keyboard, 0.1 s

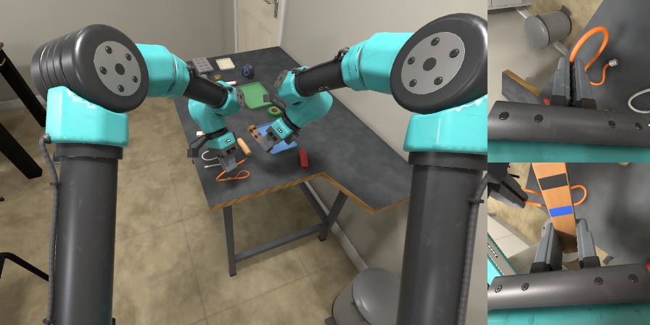R 73 540 577, -58 82 2, 50 34 80, 21. L -44 581 518, 32 85 -41, -56 52 64, 4. Camera 1500, 0 74 68, 100 0 0

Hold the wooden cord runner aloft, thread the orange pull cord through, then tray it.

R> a3 w1 x20 L> a2 r9 w1 k3 q2 l2 x4
